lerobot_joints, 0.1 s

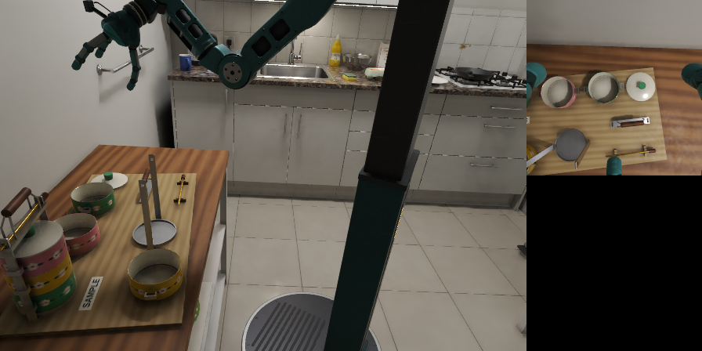R joints -13 38 97 46 -89 111, 625 227 438, 50 25 -83, 6 -97 -25, 142, tips 0 -80 152, 68 40 152, -68 40 152. Torso joints 844. Base. Camera -197 875 652, 40 -79 -48, -88 -47 5
{"j1.pos": -13.0, "j2.pos": 37.8, "j3.pos": 97.5, "j4.pos": 45.5, "j5.pos": -88.5, "j6.pos": 111.0, "grip.pos": 96, "thumb_x.pos": 0.0, "thumb_y.pos": -79.9, "thumb_z.pos": 152.4, "index_x.pos": 68.5, "index_y.pos": 39.5, "index_z.pos": 152.2, "middle_x.pos": -68.5, "middle_y.pos": 39.5, "middle_z.pos": 152.3, "t1.pos": 844.2, "forward.pos": 0.0, "left.pos": 0.0, "turn_left.pos": 0.0}

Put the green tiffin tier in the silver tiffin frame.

{"j1.pos": -15.5, "j2.pos": 44.1, "j3.pos": 88.4, "j4.pos": 45.9, "j5.pos": -87.4, "j6.pos": 108.0, "grip.pos": 96, "thumb_x.pos": 0.0, "thumb_y.pos": -79.7, "thumb_z.pos": 151.9, "index_x.pos": 68.9, "index_y.pos": 39.5, "index_z.pos": 152.2, "middle_x.pos": -68.9, "middle_y.pos": 39.4, "middle_z.pos": 152.2, "t1.pos": 844.2, "forward.pos": 0.0, "left.pos": 0.0, "turn_left.pos": 0.0}
